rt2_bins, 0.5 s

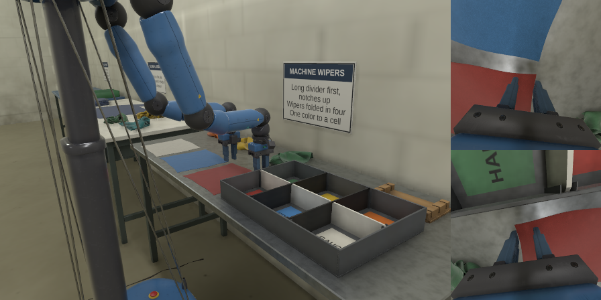R 517 -114 37, 0 0 -100, -100 0 0, 32. L 512 113 38, 0 0 -100, 100 0 0, 32. Base. Camera -264 -1117 512, 50 82 -29, 85 -53 -5

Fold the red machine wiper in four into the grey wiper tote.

0 129 129 115 128 128 128 169 128 128 115 128 128 128 167 128 128 128
